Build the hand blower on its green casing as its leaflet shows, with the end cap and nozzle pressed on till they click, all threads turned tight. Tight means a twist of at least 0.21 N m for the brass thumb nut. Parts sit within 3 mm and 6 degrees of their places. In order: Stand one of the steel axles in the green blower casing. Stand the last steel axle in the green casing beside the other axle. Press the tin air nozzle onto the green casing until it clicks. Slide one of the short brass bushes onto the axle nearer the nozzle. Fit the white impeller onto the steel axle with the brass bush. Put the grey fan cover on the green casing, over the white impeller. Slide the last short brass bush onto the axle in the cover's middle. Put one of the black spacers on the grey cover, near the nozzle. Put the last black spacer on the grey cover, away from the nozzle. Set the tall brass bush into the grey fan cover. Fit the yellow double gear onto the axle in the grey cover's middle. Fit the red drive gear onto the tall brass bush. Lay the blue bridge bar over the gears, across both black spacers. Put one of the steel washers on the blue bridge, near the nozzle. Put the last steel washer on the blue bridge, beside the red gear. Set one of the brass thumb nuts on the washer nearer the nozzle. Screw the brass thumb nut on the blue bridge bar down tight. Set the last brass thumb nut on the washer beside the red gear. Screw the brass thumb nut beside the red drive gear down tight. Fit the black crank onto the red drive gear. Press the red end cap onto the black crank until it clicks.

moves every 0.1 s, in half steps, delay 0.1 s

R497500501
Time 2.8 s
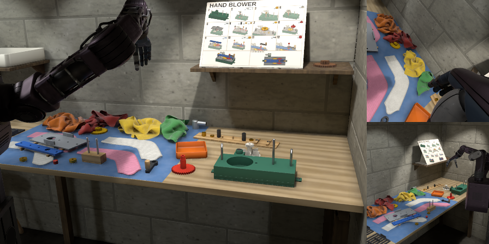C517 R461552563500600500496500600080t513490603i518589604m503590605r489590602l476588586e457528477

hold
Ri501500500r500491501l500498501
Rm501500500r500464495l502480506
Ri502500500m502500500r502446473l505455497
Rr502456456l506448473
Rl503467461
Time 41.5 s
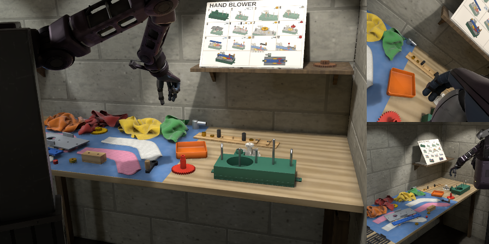C517 R484583564500600500553500585042t512512605i520567605m506567605r492534555l482533550e485498492

B501499499
B505495495
B511489488
B517482482
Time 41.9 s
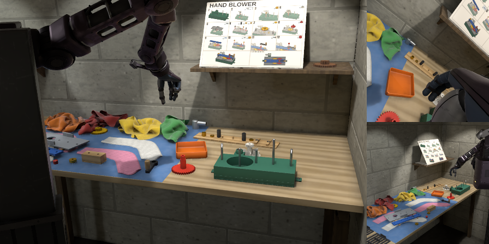C517 R485582564500600500554500584042t512512605i520567605m506567605r492534555l482533550e485498492

B524475475
B529468469
B533463464
R497500501 B537459460
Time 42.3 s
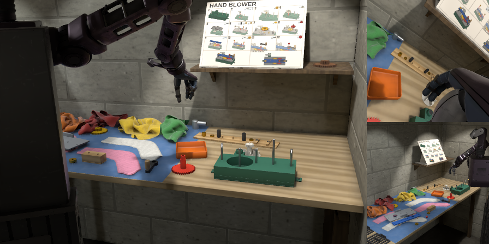C517 R501583570500600500561500579042t512512605i520567605m506567605r492534555l482533550e494498497

B540456457
B543452453
B545450451
B546448450
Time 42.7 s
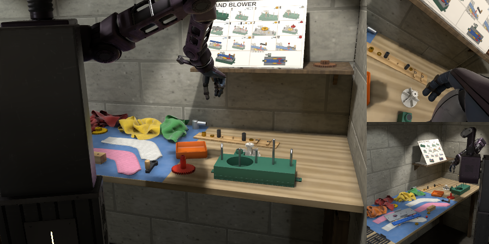C517 R524583575500600500570500572042t512512605i520567605m506567605r492534555l482533550e510498504

B545449452
B544450452
B542453454
B540456457
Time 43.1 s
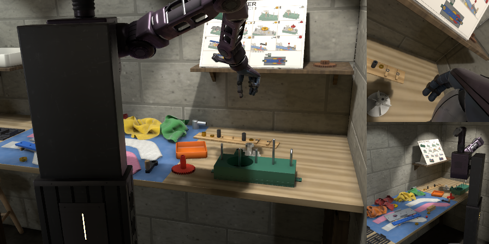C517 R558583578500600500581500559042t512512605i520567605m506567605r492534555l482533550e530498510

B537460460
B532465465
B528470470
B521477477
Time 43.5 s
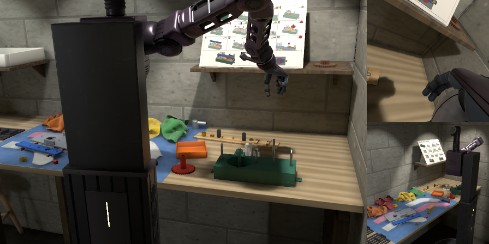C517 R581583577500600500587500549042t512512605i520567605m506567605r492534555l482533550e546498512

B516482483
B510489490
hold
hold
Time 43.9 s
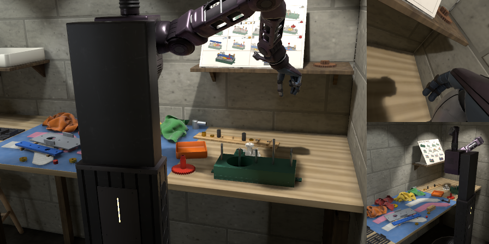C517 R591583576500600500589500545042t512512605i520567605m506567605r492534555l482533550e554498513

hold
hold
hold
hold
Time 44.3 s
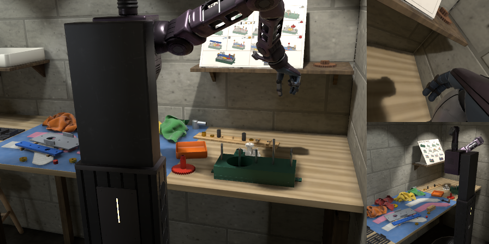C517 R589582575500600500589500545042t512512605i520567605m506567605r492534555l482533550e554498513

hold
hold
R481506519500494500500
R464516536500486500500
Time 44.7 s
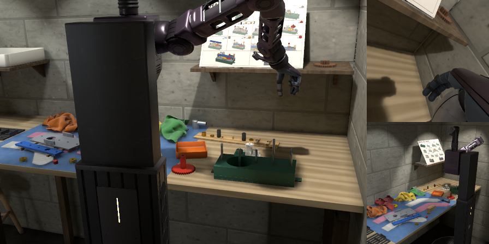C517 R590583575500600500589500545042t512512605i520567605m506567605r492534555l482533550e554498513

R451528555500478500500
R441534568500472500500
R438538573500468500500
R436540573500466500500
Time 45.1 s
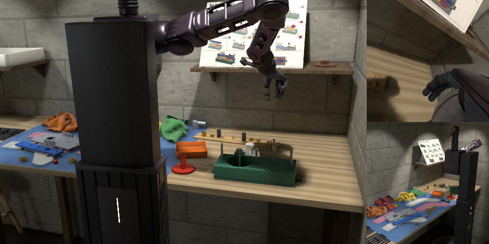C517 R578589588500600500579500561042t512512605i520567605m506567605r492534555l482533550e560505517

R434540570500468500500
R431542569500466500500
R429540566500466500500
R428538563500468500500
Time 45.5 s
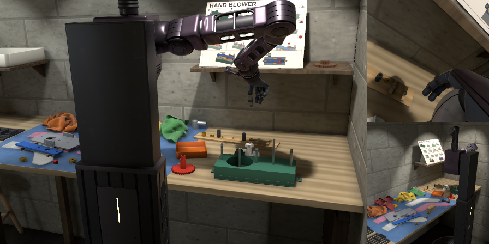C517 R564598603500600500562500579042t512512605i520567605m506567605r492534555l482533550e569517528

R425538562500468500500
R425536560502466501500
R421536559502466501500
R420534556500468500500
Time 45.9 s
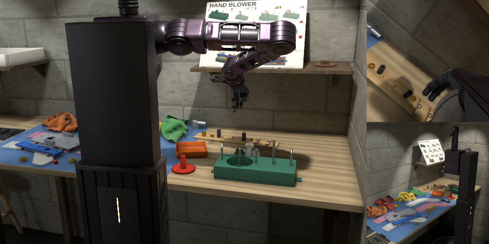C517 R551606615500600500543500590042t512512605i520567605m506567605r492534555l482533550e573532542

R418532558500468500500
R416530555500468500500
R417526553500468500500
R415524552502468501500e479550571
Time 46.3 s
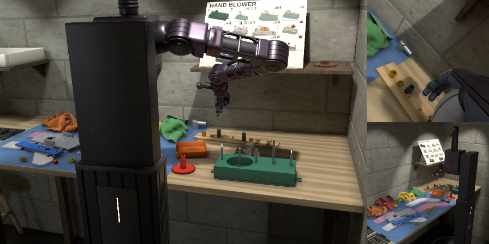C517 R531614628500600499516501599042t512512605i520567605m506567605r492534555l482533550e572548557

R414524550502470501500
R414522550500470500500
R414520550500470500500
R418518545500474500500
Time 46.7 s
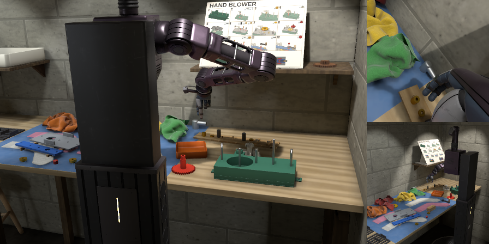C517 R512619640500600500493500600042t512512605i520567605m506567605r492534555l482533550e567559573

R435516534500480500500
R454512526502486501500
R476506513
hold
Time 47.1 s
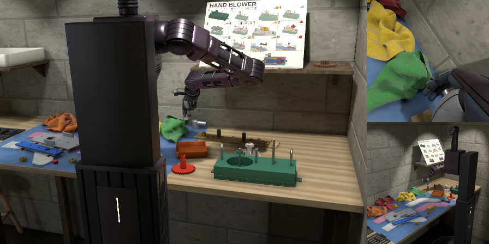C517 R500622647500600500480500598042t512512605i520567605m506567605r492534555l482533550e559565584

R498500499500500500500
hold
R497500501500502500500
R502504513506514500500e494506504
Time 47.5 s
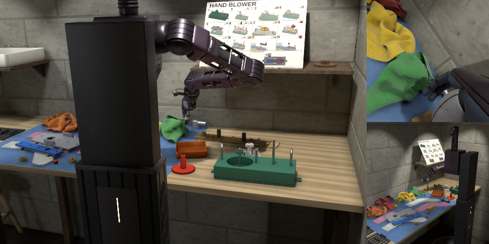C517 R500622647500600500480500598042t512512605i520567605m506567605r492534555l482533550e559566585

R505508527510528502500
R508512543512536502500
R511516557513538500500
R515520571516536497500
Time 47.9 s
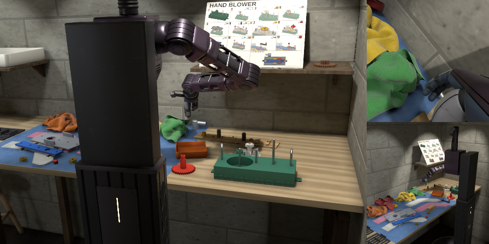C517 R502625655500600507501493600042t512512605i520567605m506567605r492534555l482533550e556569587

R517520583516534497500
R518520587514536497500e449524541
R518520587515536495500e441520547
R517520583515536495500e437520545
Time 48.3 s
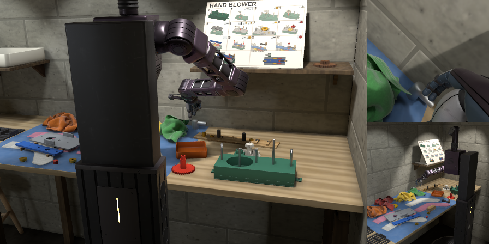C517 R506629673505599517527483595042t512512605i520567605m506567605r492534555l482533550e546576594

R515520576513536494500
R511514564513532494500
R508508550511526493500
R503504527508516495500
